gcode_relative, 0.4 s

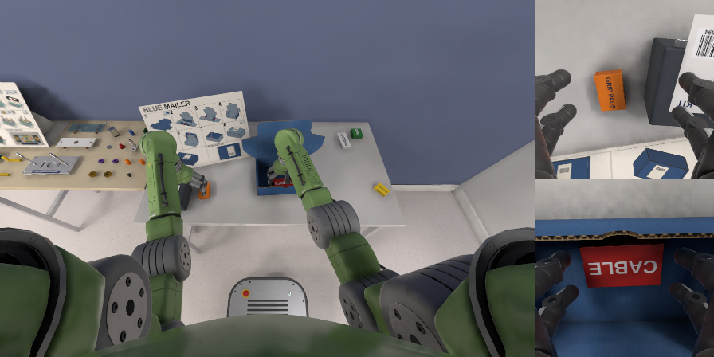R 554 -68 47, 1 0 -100, -7 100 0, 93, tips 18 -56 147, 18 53 147, -18 53 147, -18 -55 146. L 471 302 117, 0 0 -100, -1 100 0, 97, tips 19 56 147, 18 -57 147, -18 -56 147, -18 56 147. Base. Head 0 58. Camera 103 1 788, 53 0 -85, 0 -100 0

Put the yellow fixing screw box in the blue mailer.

T1 G91 G1 X-1.2 Y-18.1 Z57.3 A0.0 B0.1 C1.5 S96.1
T1 M100 (thumb) 0.0 1.1 0.1
T1 M100 (ring) 0.0 1.9 1.1
T2 G91 G1 X0.0 Y0.0 Z0.0 A0.0 B0.0 C0.0 S97.2
